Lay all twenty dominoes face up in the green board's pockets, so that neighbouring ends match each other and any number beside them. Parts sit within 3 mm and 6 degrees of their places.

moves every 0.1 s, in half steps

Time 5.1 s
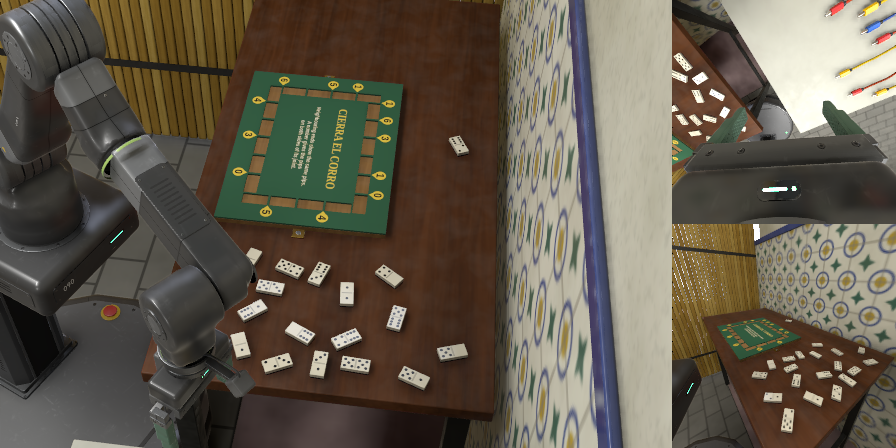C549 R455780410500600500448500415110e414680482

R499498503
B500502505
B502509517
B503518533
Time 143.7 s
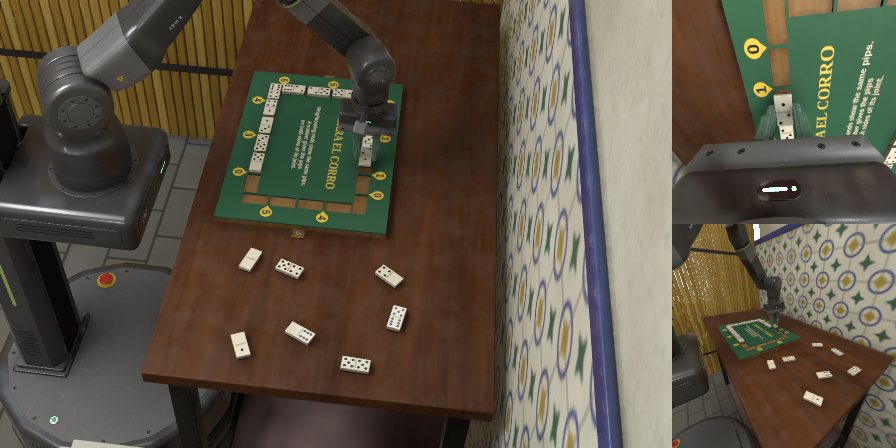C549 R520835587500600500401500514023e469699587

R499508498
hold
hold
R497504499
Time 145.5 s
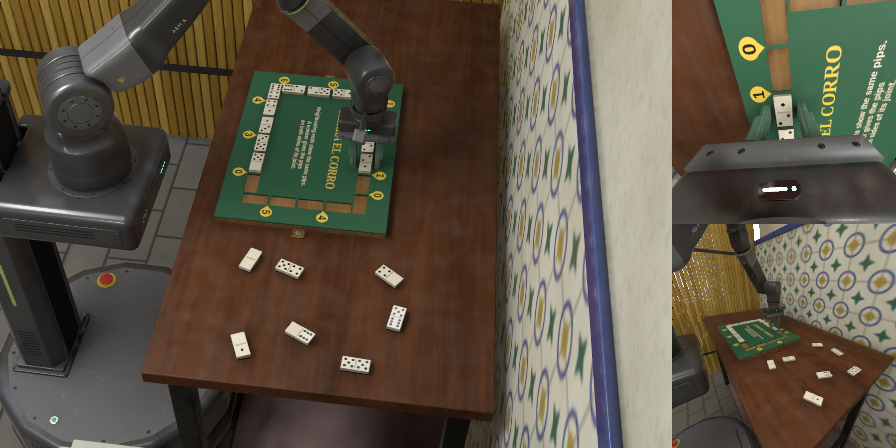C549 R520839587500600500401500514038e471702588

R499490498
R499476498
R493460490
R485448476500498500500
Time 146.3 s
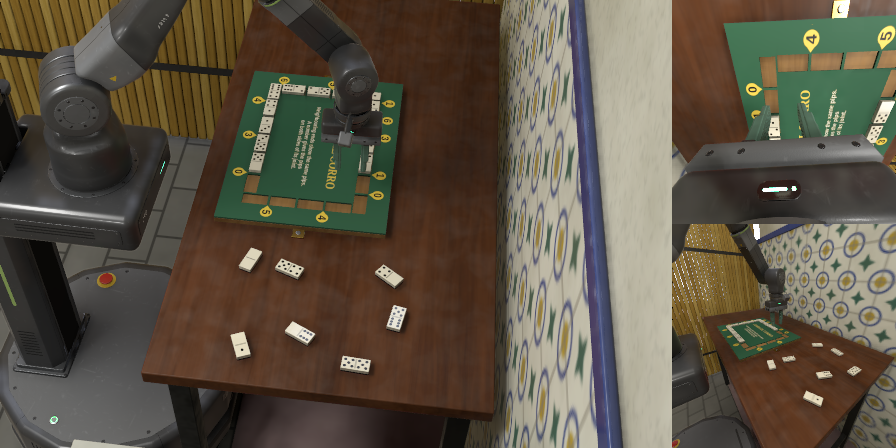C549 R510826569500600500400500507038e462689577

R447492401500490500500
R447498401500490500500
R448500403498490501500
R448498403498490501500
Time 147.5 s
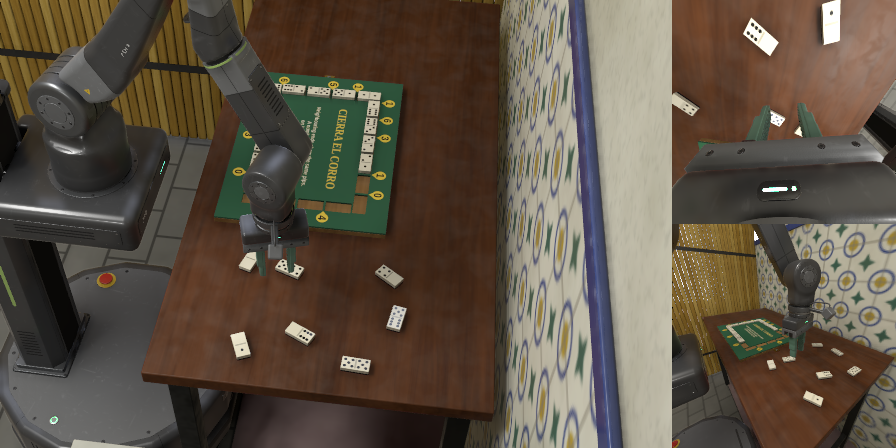C549 R476826504500600501401500483038e451683535

R450502407498490501500
R452508410498490501500
R456518419498490501500
R462528430497490499500
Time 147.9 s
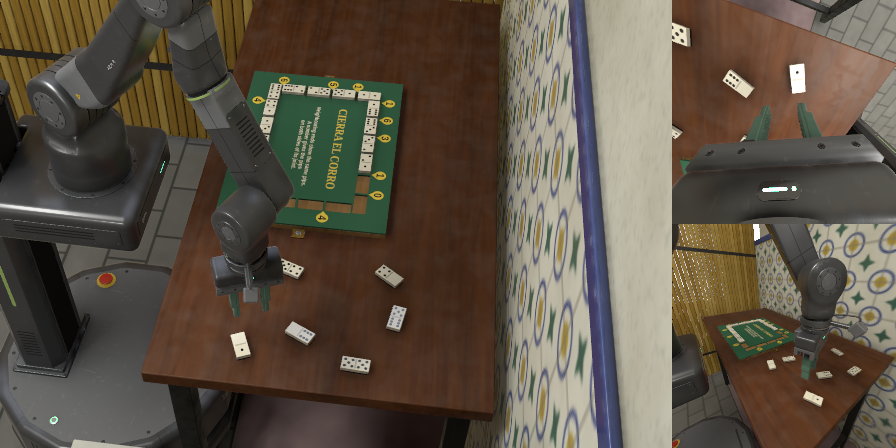C549 R466829485500600501403500476038e447685521

R471538448498492501500
R480544465498494501500
R488544481
R495538494
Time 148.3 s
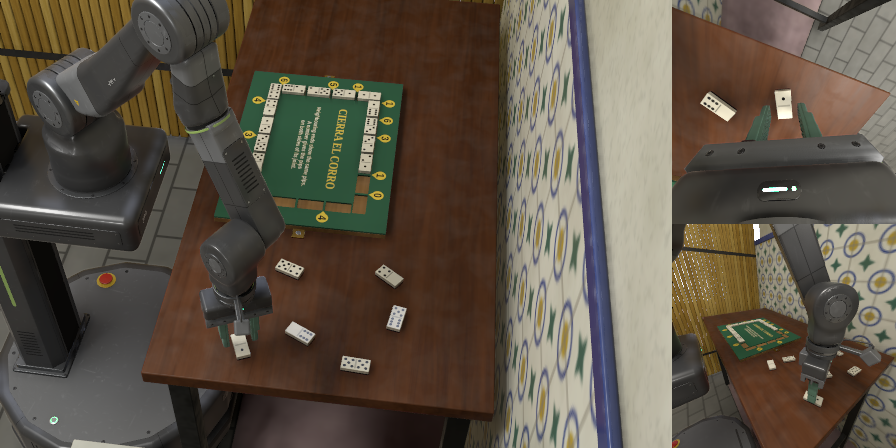C549 R462838478500600500404500472038e449693511

R498530501
R499520503
R499510503
hold
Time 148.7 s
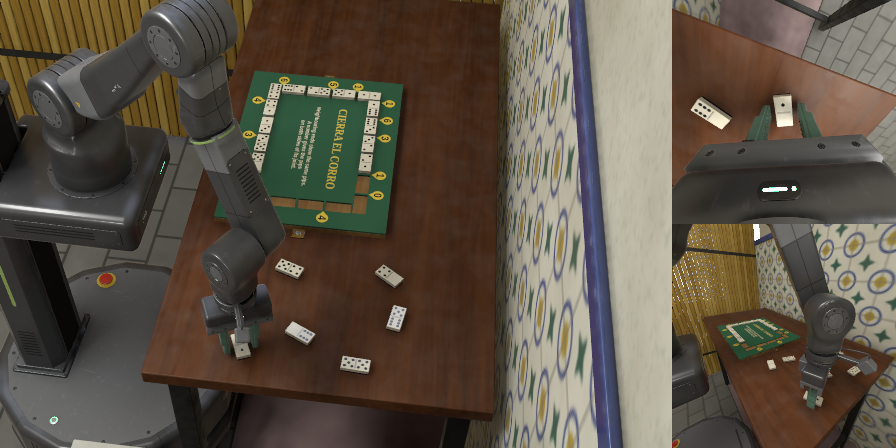C549 R462842478500600500404500472038e452697509

hold
R498498501
hold
hold
R499498503
R500498504
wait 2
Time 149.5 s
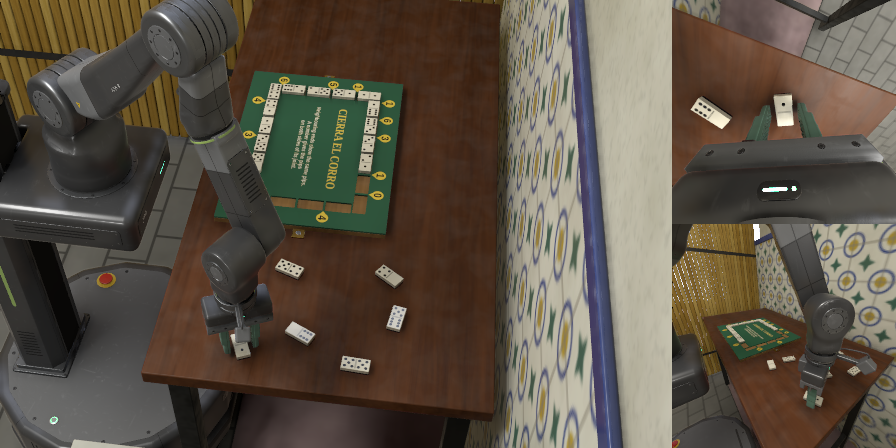C549 R462842479500600500404500472038e452697509

hold
R497498504500500500477
hold
hold
hold
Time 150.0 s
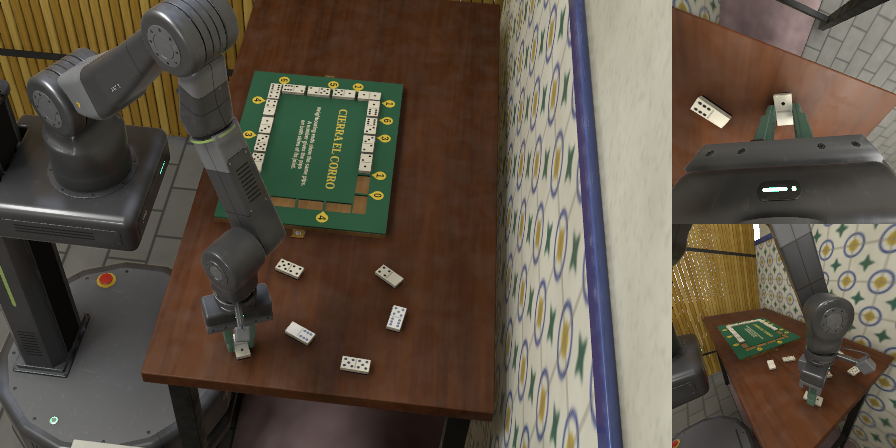C549 R462842479500600500404500472023e452697509

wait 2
R498492501
R498478501
R502458508500494500500
R510442520500482500500
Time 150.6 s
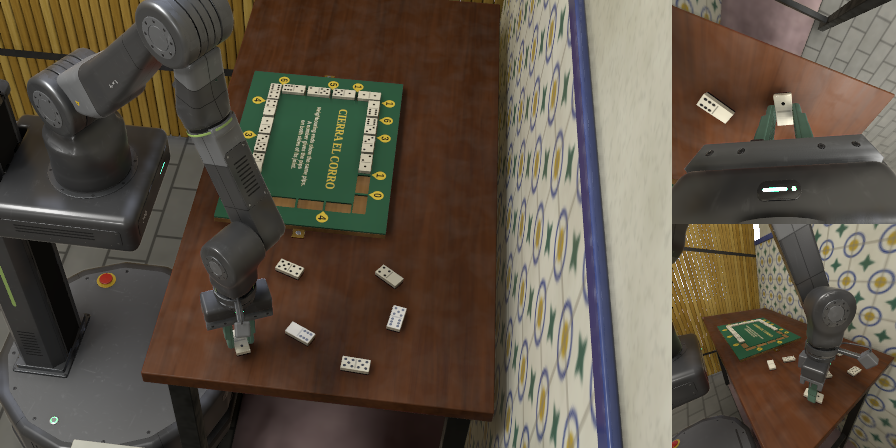C549 R462838479500600500404500470023e450693511

R521440541500466500500
R536448567500448500500
R547464584500434500500
R552478593502428499500
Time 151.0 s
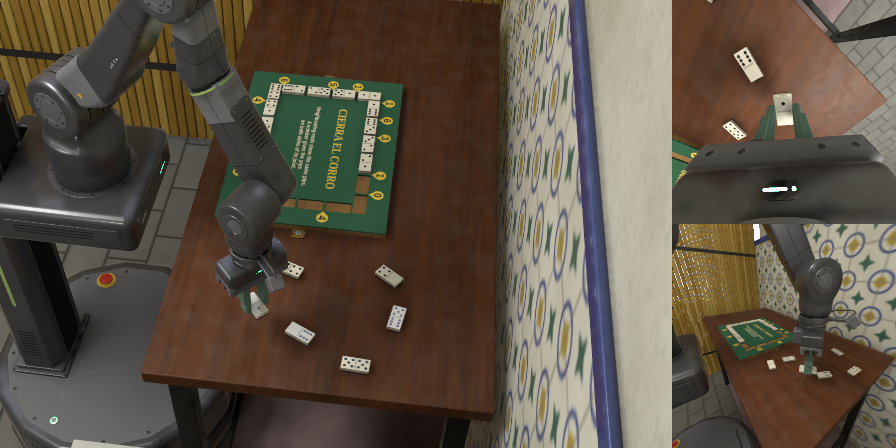C549 R470827492499600499422499438023e448684525

R553490594502426499500
R553496594502426499500
R551498595500426500500
R553498594500426500500
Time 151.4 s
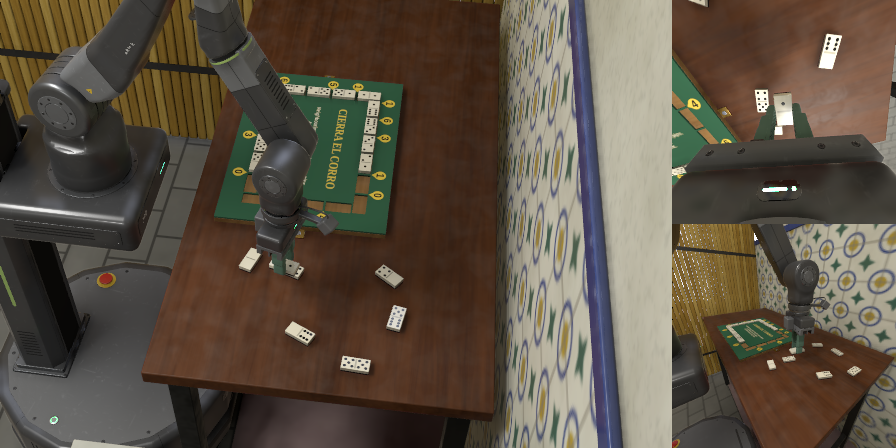C549 R482826512499600499468499405023e453683540

R552498593502426499500
R552500593502426499500
R552500593502426499500
R553498594502426499500
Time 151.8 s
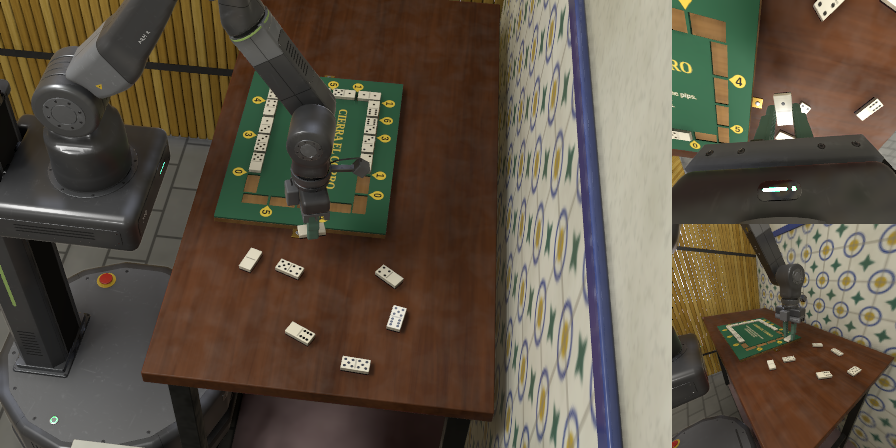C549 R494826533499600500524500403023e458684553

R553498594502426499500
R550498593500426500500
R550500589500426500500
R548502585502426499500
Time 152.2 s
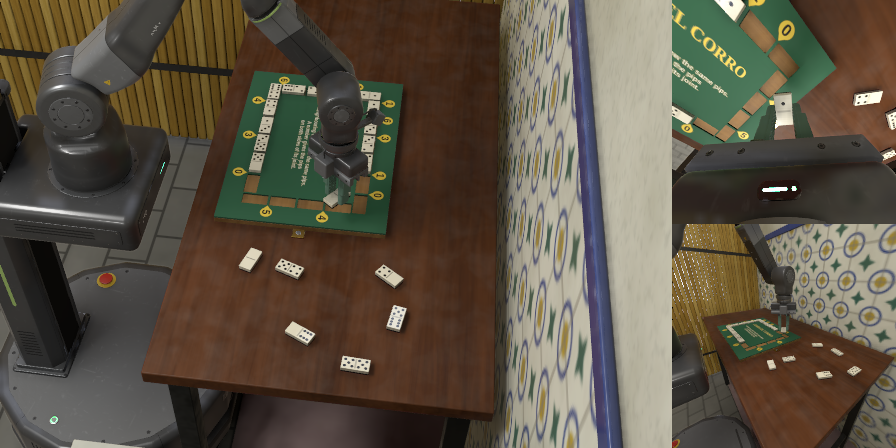C549 R506826553499600499573500432023e461687566

R546506580502428499500
R541512571502432499500
R535518559502444499500
R525524545502460499500
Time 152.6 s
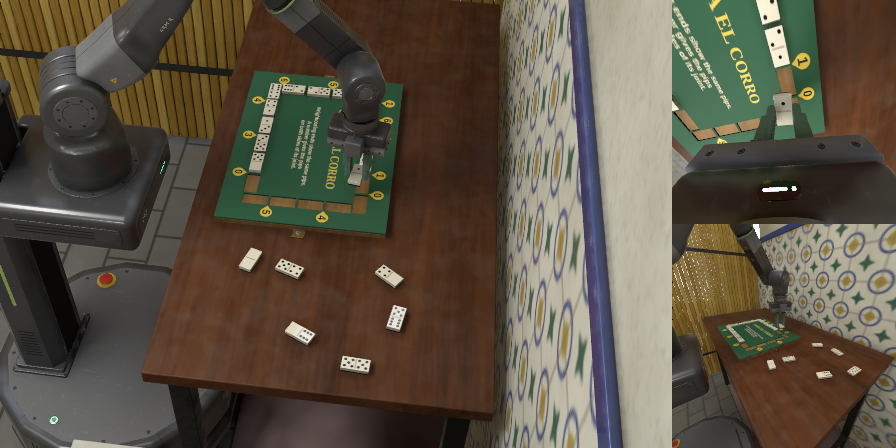C549 R515829569499600500597500475023e465692576

R516528532500476500500
R508528516499490498500
R503524505
R498516501
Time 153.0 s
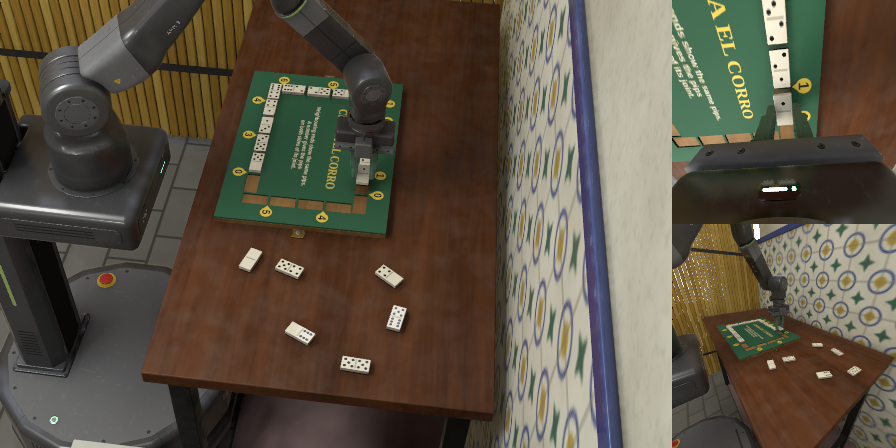C549 R518835574500600499599500486023e469697579

R497508499
R497502499
hold
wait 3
R498498496
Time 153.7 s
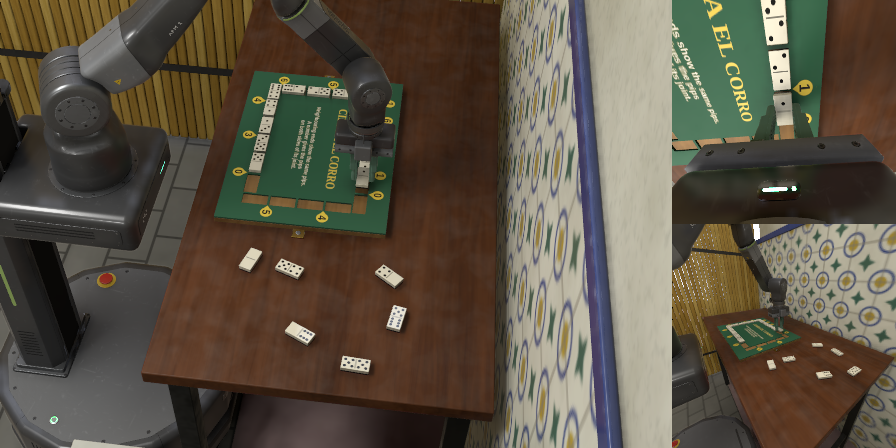C549 R518836574500600500599500486023e470698580

hold
R498498496
hold
hold
hold
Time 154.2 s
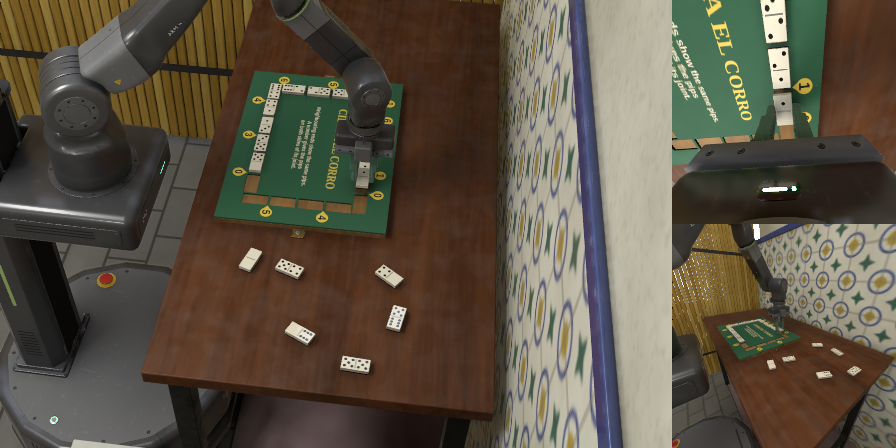C549 R518836573500600500599500486023e470698579

R497502499
R497508499
R499512498
R499512498
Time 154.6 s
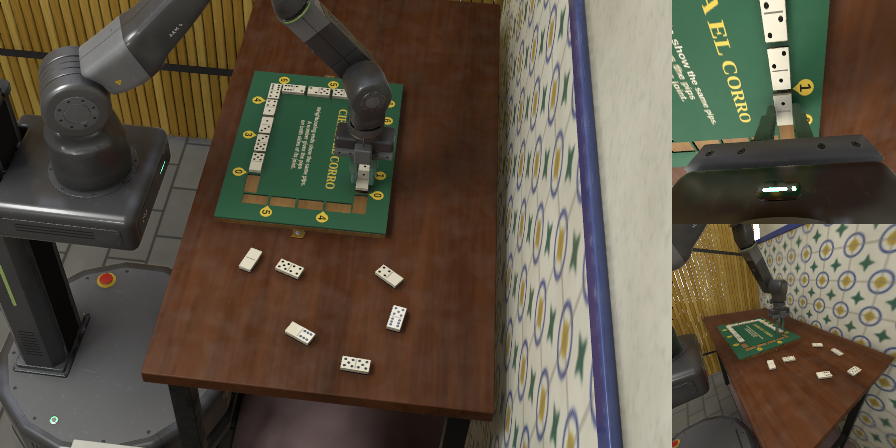C549 R518838573500600499599500486023e471699579

R497508499
R497506499
hold
hold
R499500498500500500515
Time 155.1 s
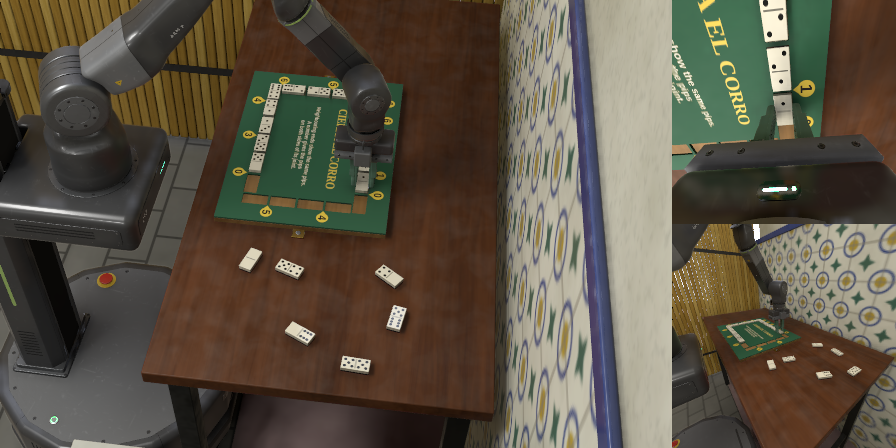C549 R518839573500600500599500486023e472700580

hold
hold
hold
R498496501
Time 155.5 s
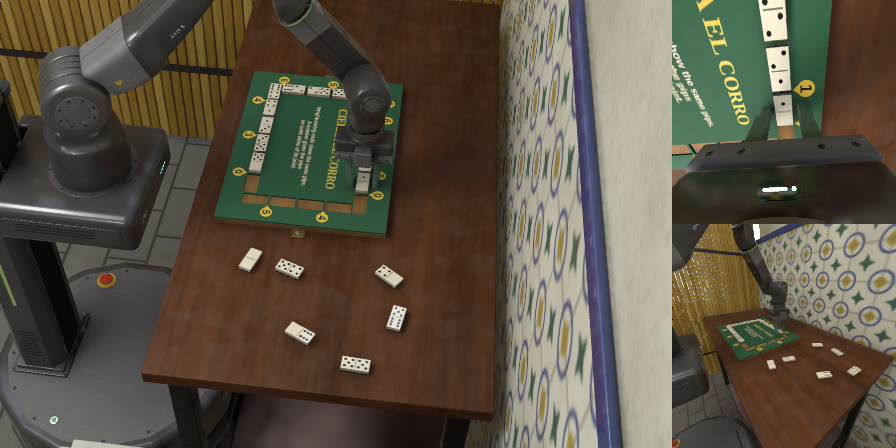C549 R518840573500600500599500486038e472701580

R498482501
R496468497
R484454486
R468448473500504500500
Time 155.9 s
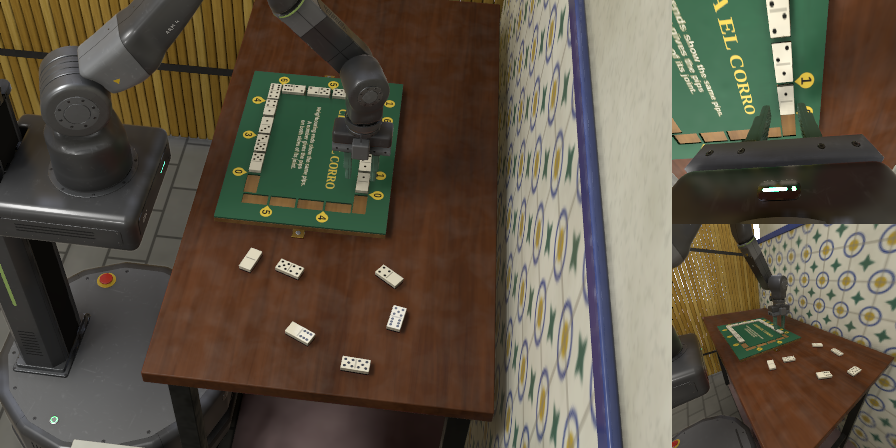C549 R516832572500600500599500486038e468696578

R449454457500508500500
R433468440500510500500
R424480431500512500500
R421490430500512500500
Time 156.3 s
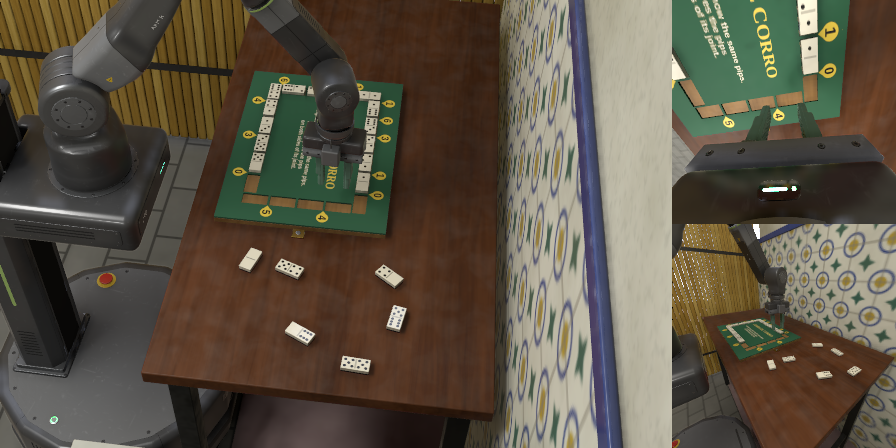C549 R501826559500600500597500478038e460686571

R422496432500512500500
R422498432500512500500
R422498432500512500500
R421500433501512502500
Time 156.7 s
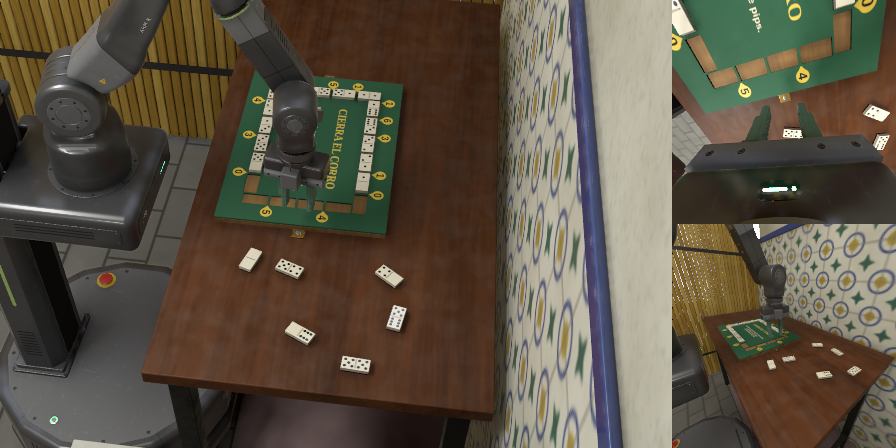C549 R484826544501600500595500469038e454681561

R422504432499512503500
R426512435498512501500
R435522443499512498500
R444534452500512500500
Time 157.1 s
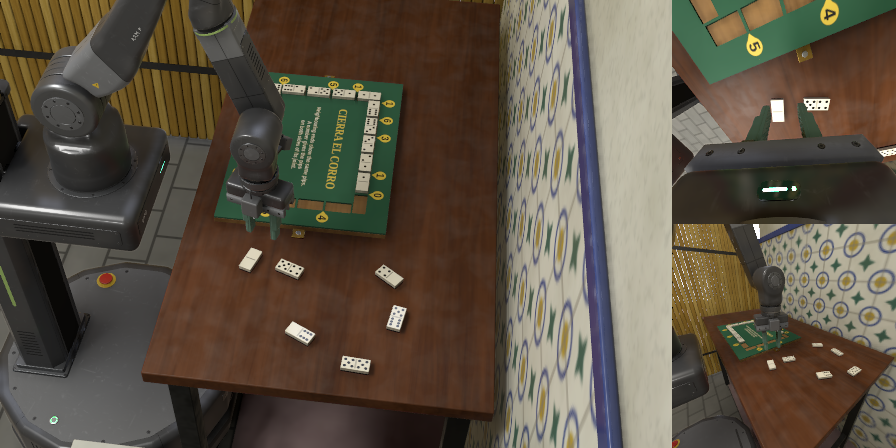C549 R469829530501600501592500460038e453681551

R460544466498508501500
R476548479498504501500
R488542490
R494534496500502500500
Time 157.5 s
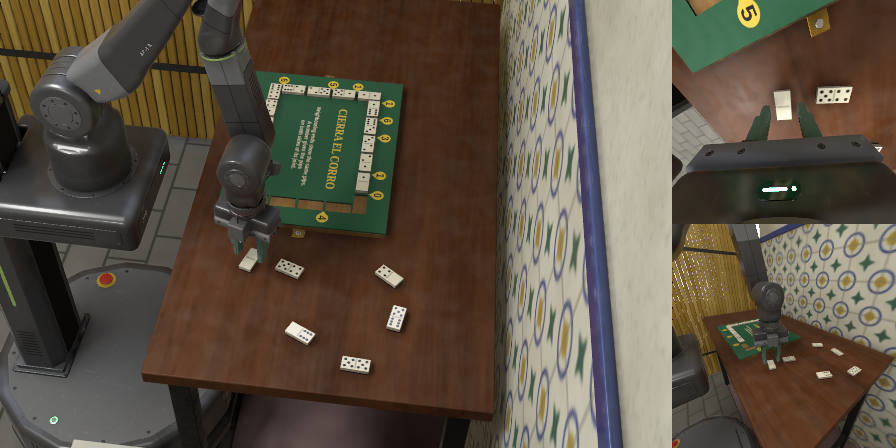C549 R464839526500600500590500457038e461689544

R497524499
R498514501
R498506501
hold
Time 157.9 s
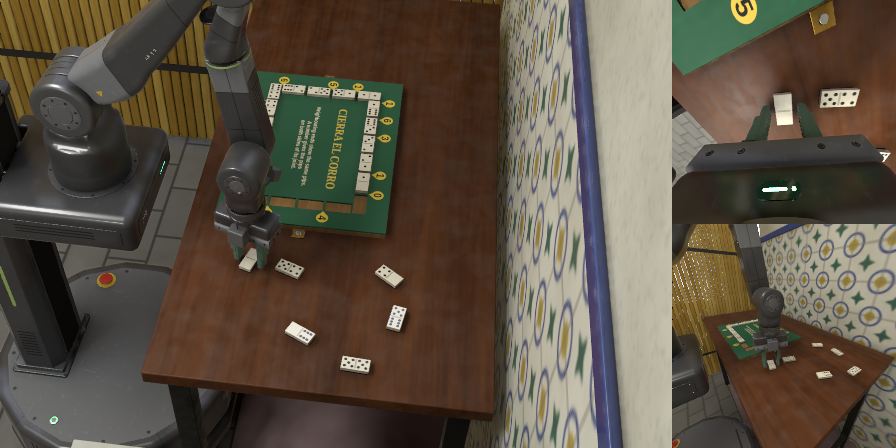C549 R464842526500600500590500457038e465693543

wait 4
R499500503
hold
hold
hold
R498498501500500500477
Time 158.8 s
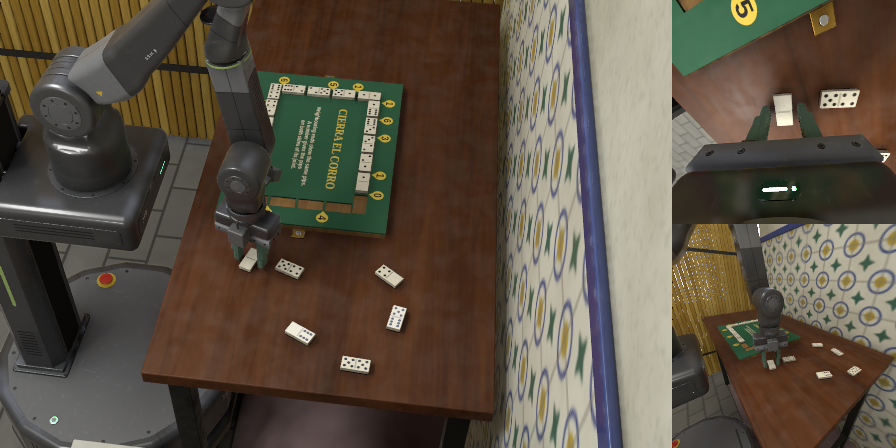C549 R464842526500600500590500457038e465693543

hold
hold
hold
hold
hold
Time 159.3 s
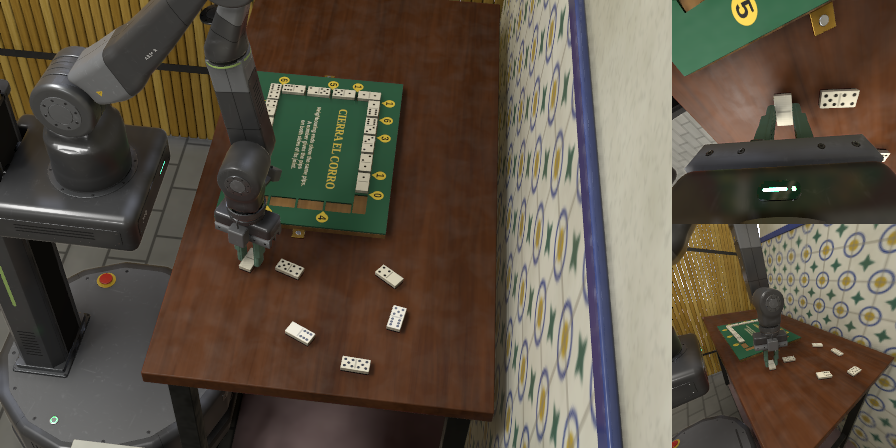C549 R464842527500600500590500457023e465693543

R498492501
R498478501500500500490
R505460504500498500500
R515442512500496500500
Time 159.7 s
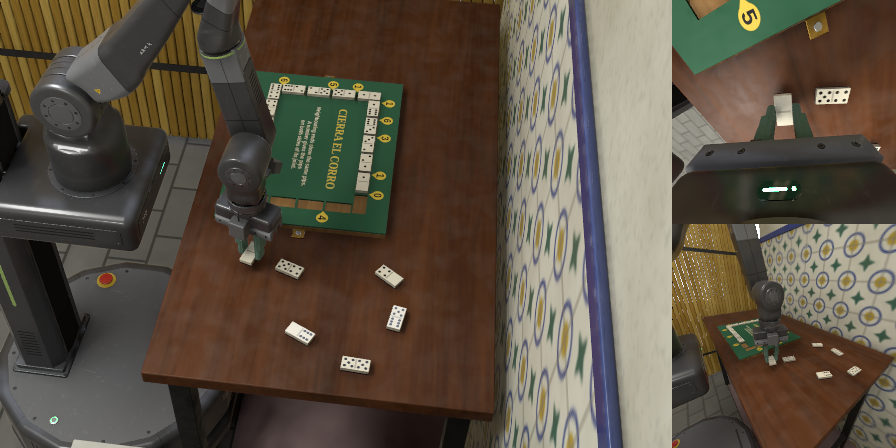C549 R465836527500600500591500458023e461688544

R535440525500494500500
R559450540500490500500
R577466550500488500500
R585480556500486500500
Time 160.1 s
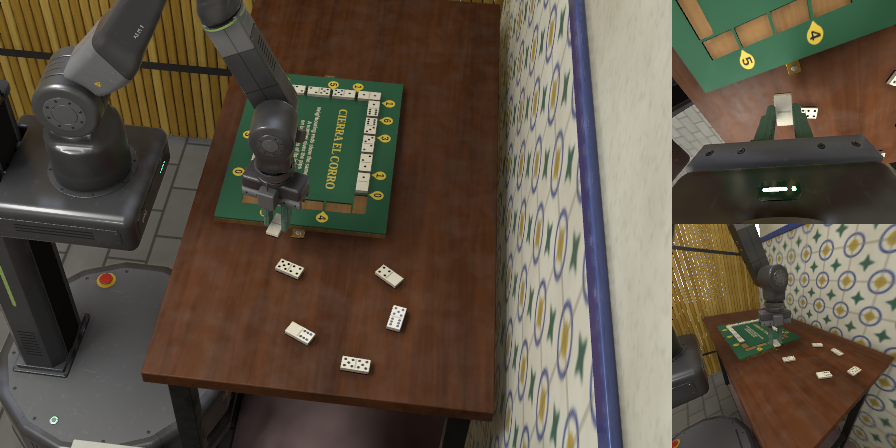C549 R479826536500600500594500465023e453681554

R586490557500486500500
R586496557502486499500
R585498556502484499500
R582502555500484500500
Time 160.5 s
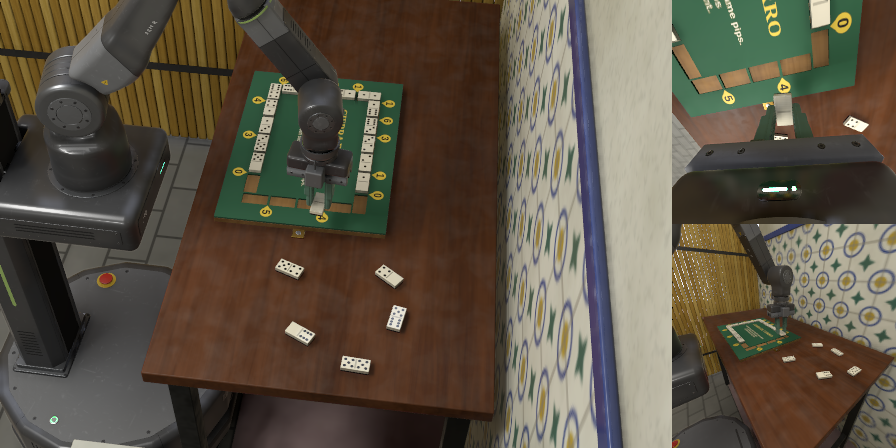C549 R496826547499600500597501475023e458684562

R576506551499486498500
R566512545501488497500
R555518537502490499500
R544524529502492499500
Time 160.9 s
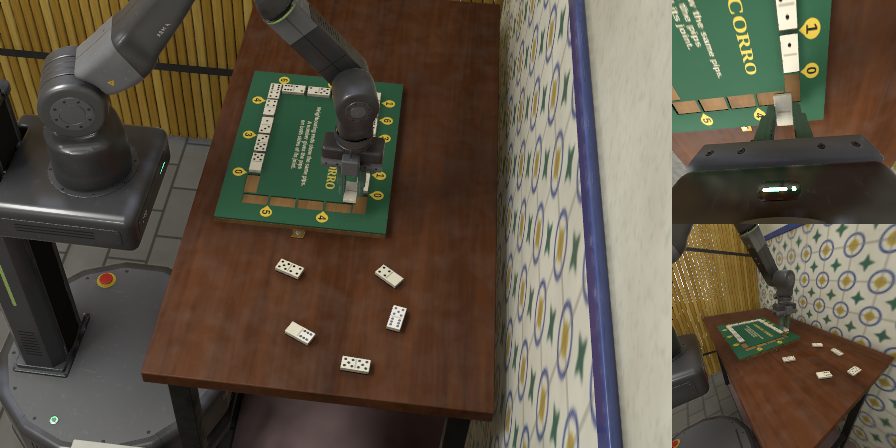C549 R513829558499600500599501485023e465691568

R531528520
R516528510499498498500
R506524504
R498516501
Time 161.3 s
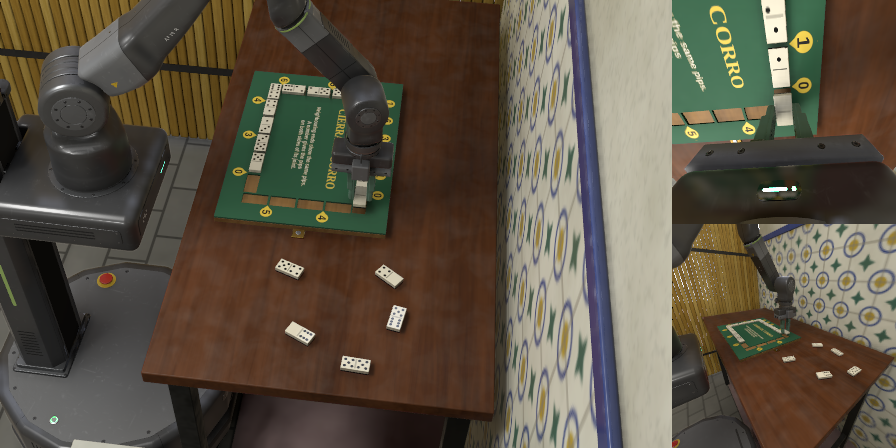C549 R516835560500600499599500486023e470696571

R497508499
hold
hold
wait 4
R498500496
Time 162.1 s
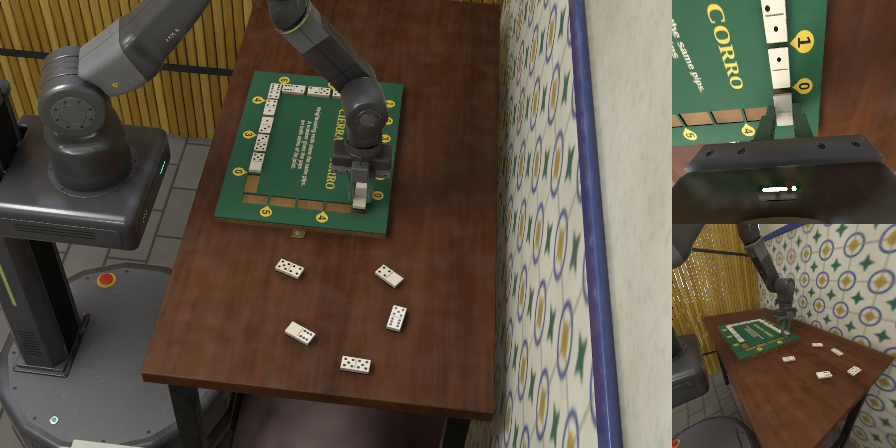C549 R516836560500600499599500486023e471697571

hold
R497498499
hold
hold
R498504501
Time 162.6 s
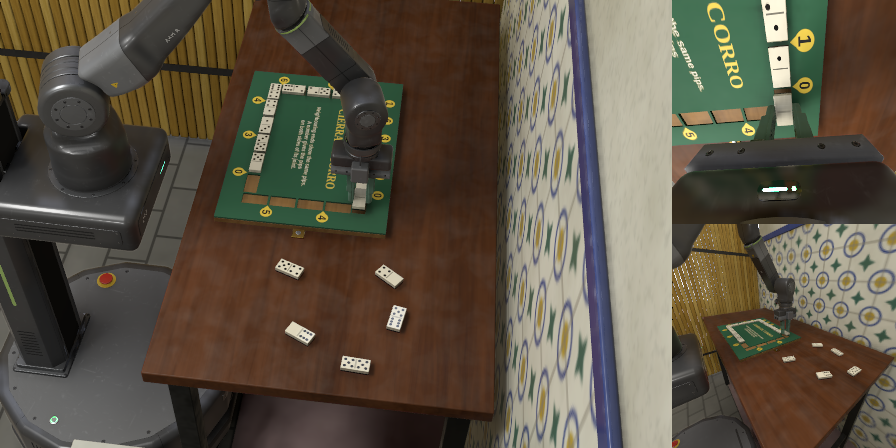C549 R516836560500600499599500486023e471697571

R499508503
R498510501
R497510499
R497508499
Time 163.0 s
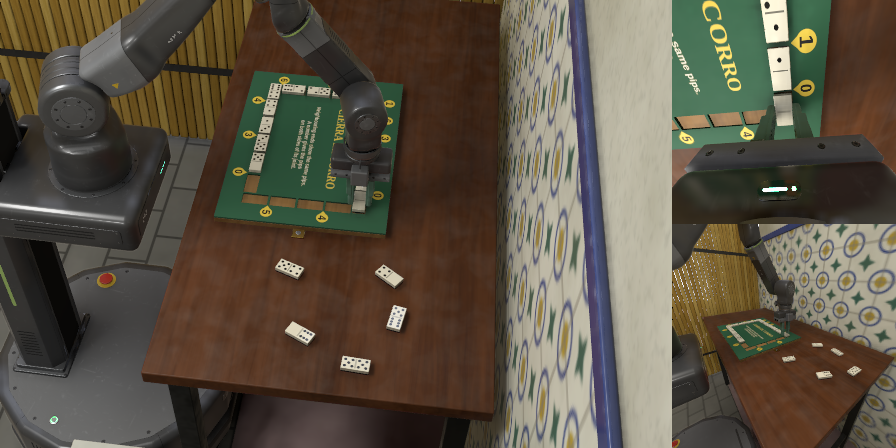C549 R516839560500600499599500486023e472699571

R498506501
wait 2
R499500498
hold
R497500499500500500515
hold
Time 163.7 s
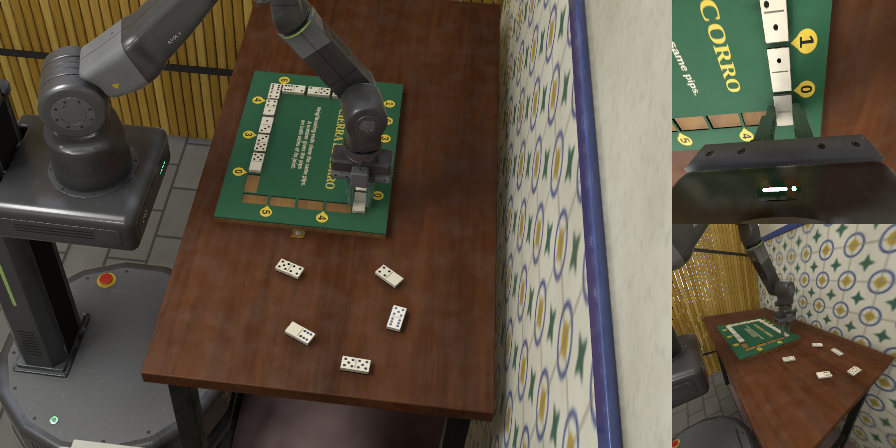C549 R516839560500600500599500486023e473699571

hold
hold
R500496500
R500484500
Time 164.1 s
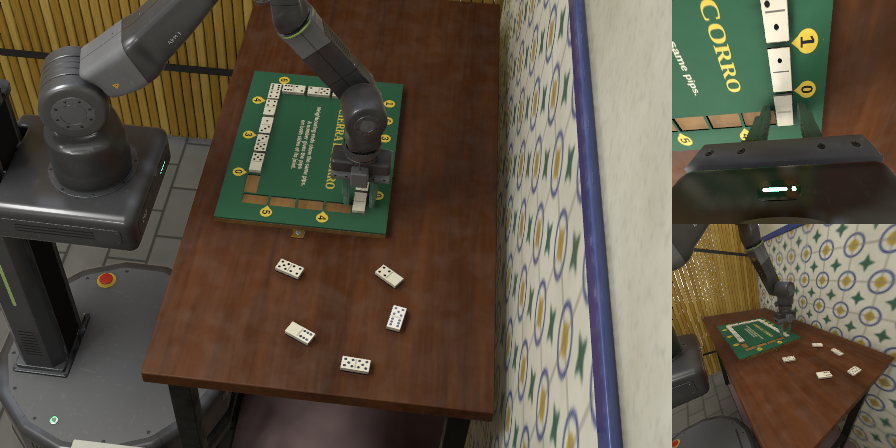C549 R516839560500600500599500486038e473699571

R499470498500502500500
R500458491500512500500
R503452480500526500500
R508460467500544500500
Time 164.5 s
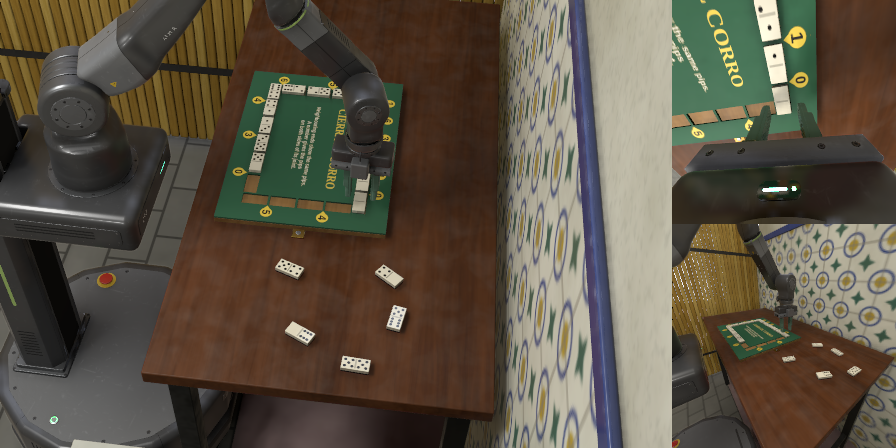C549 R517831558500600500597500476038e468694569

R511470456500560500500
R513480451500570500500
R514486448500574500500
R514490448500576500500
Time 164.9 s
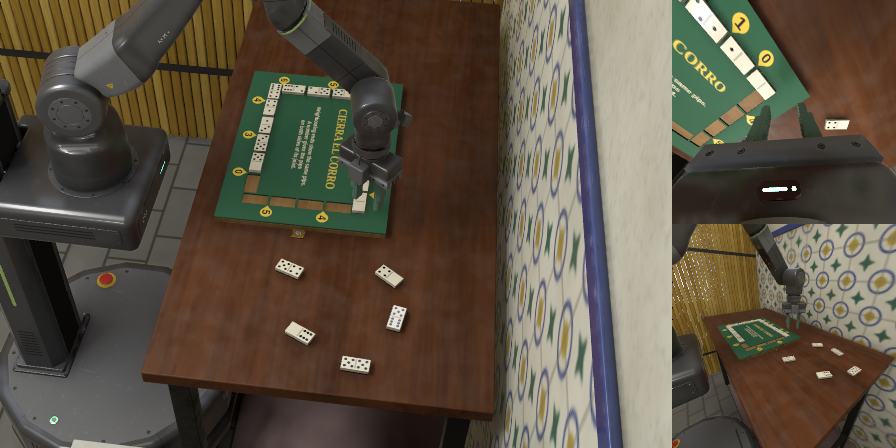C549 R520827548500600500573500432038e467693563

R514494448500576500500
R514496448500576500500
R514498448499576498500
R513502446499576498500
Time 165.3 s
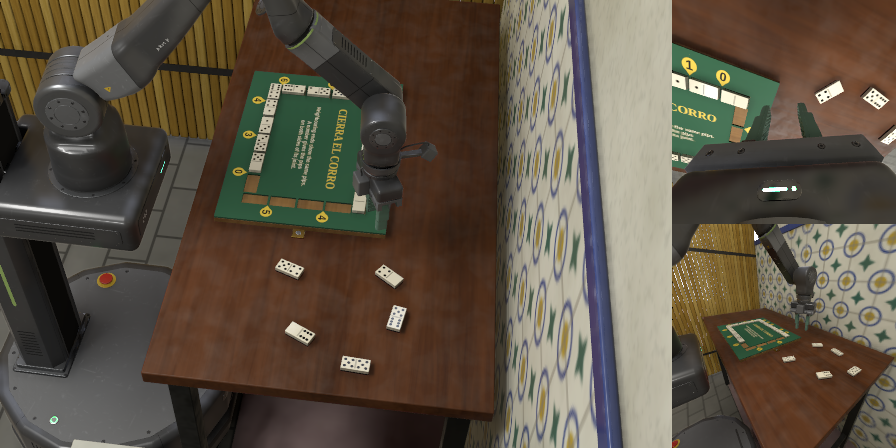C549 R523826536500600500524500403038e469694556

R514504448500576500500
R514510448500576500500
R515514450500576500500
R512520453500572500500
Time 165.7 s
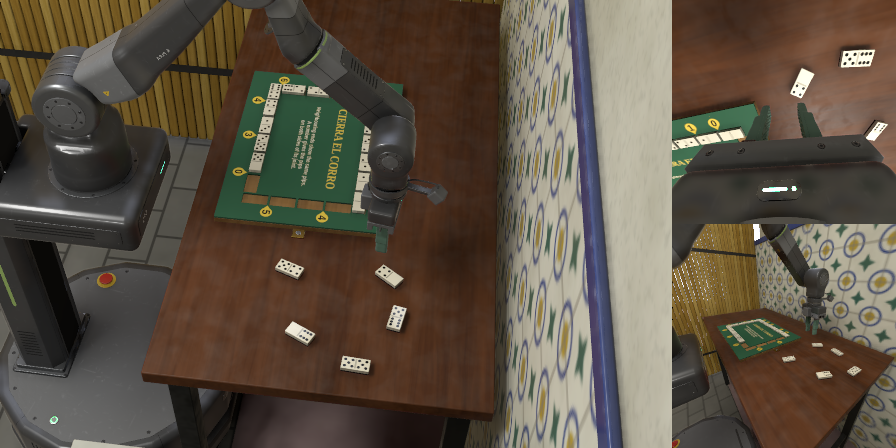C549 R526828525500600500466500406038e472698549

R509528457500566500500
R508538467500550500500
R506544477499534498500
R502542490497516499500
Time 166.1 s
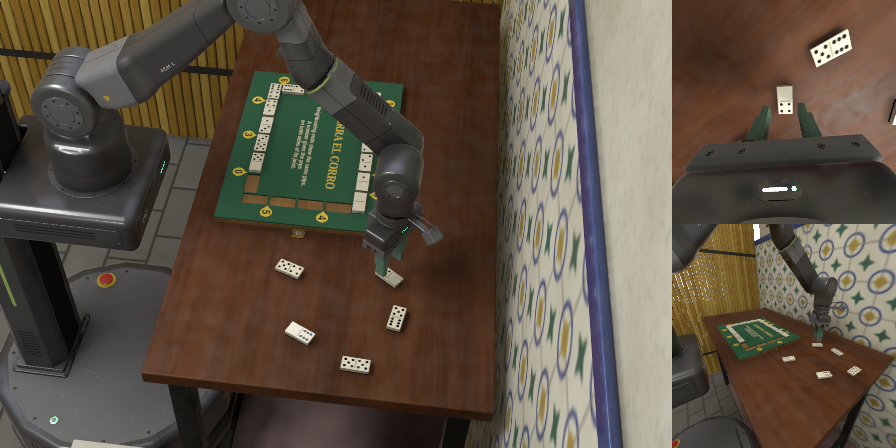C549 R528836517500600501433500426038e476705544

R498534496
R500522500500500500500
R498514501
R498506501
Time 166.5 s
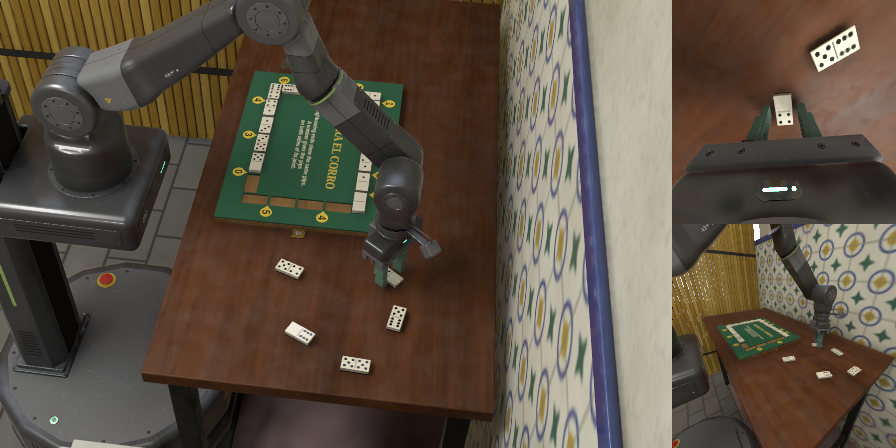C549 R529842516499600500431500427038e479710543

hold
hold
R498498501500500500477
hold
hold
